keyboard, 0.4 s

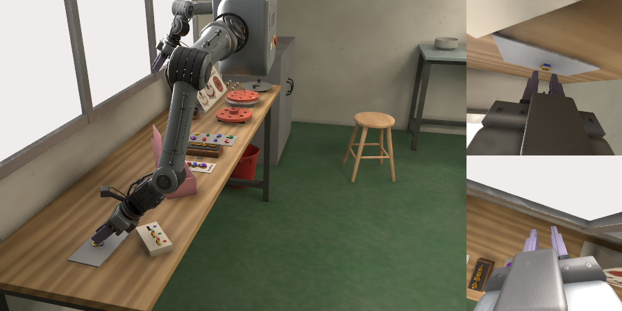R -353 474 1987, -56 83 0, -21 -15 97, 28. L -385 728 1045, -74 67 6, -8 0 -100, 25. Base. Camera 767, 0 42 91, 100 1 0

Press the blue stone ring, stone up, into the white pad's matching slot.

L> f11 s1 e1
